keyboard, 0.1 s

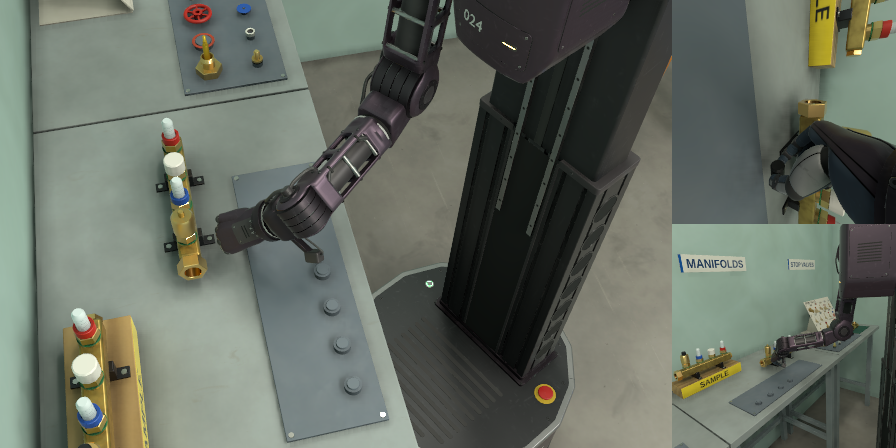R -159 1098 794, -19 73 66, -90 15 -42, 5, tips 12 27 104, 13 53 105, 6 37 55, -8 34 50, -18 34 45. Base. Camera 1123, 0 80 60, 100 0 0

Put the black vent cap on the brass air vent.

> d3 r5 w3 k6 e1 l2 x5
